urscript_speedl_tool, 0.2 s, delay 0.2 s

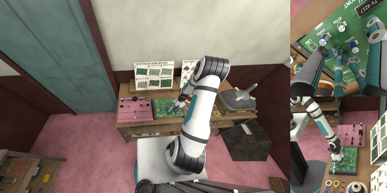R 319 851 501, 0 100 0, -9 0 100, 6, tips 0 -11 146, 89 -29 145, 7 10 147, -6 9 146, -100 -32 140. Base. Camera 909, 0 79 61, 100 0 0

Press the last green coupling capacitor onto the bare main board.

speedl(in_tool([0.000, -0.001, -0.005, 0.00, 0.00, 0.00]), a=5)
rq_move(249)
set_thumb([0.000, -0.100, 0.065])
set_index([0.000, 0.000, 0.000])
set_middle([0.052, 0.077, 0.058])
set_ring([-0.051, 0.066, 0.056])
set_little([0.000, 0.000, 0.000])
set_base([0.000, 0.000, 0.00])
